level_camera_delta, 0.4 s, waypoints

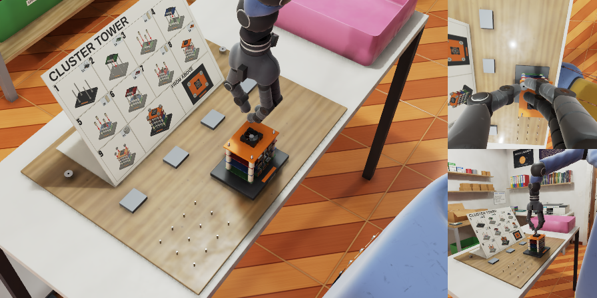R 59 935 858, -1 100 0, 81 1 -59, 4, tips 0 -14 176, 15 13 178, -15 13 178. Camera 1088, 0 78 62, 100 0 0

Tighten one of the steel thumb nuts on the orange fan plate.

R499499498501412501499t500500500i500500500m500500500
